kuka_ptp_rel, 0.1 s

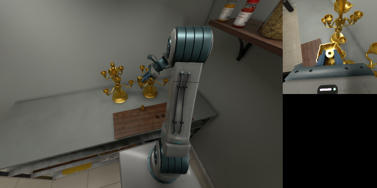R joints 16 23 -6 106 50 67 57, 552 -19 304, 18 66 -73, 96 -27 0, 25. Torso joints 604. Base. Camera 0 131 783, 65 -16 -75, -24 -97 0

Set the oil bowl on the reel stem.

PTP_REL {A1 0.85, A2 0.98, A3 -0.46, A4 -3.97, A5 -0.07, A6 2.20, A7 1.93}
GRIP(0.2)
